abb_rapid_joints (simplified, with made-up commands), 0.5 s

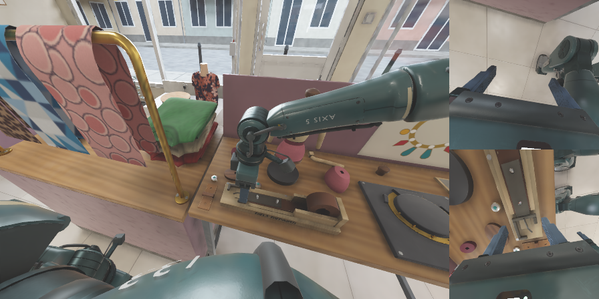R joints 115 6 -115 101 -69 65 -5, 380 29 852, 1 0 -100, -100 0 -1, 70. L joints 70 89 -148 134 18 -46 78, 105 340 607, -1 0 -100, -1 -100 0, 110. Torso joints 284. Base. Camera 111 22 1220, 73 19 -65, 26 -97 0
T_ROB_R: MoveAbsJ [114.6,5.9,-115.2,101.3,-68.6,64.9,-5.0], v10, fine, tool0;
T_ROB_R: g_MoveTo 70.5;
T_ROB_L: MoveAbsJ [70.4,88.8,-147.8,134.3,18.4,-46.0,77.7], v10, fine, tool0;
T_ROB_L: g_MoveTo 110.0;
Set_torso [283.7];
Set_base [0.0,0.0,0.0];

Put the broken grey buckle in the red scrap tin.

T_ROB_R: MoveAbsJ [112.9,5.3,-116.8,101.1,-70.4,63.3,-3.9], v30, fine, tool0;
Set_base [-0.2,0.1,0.0];
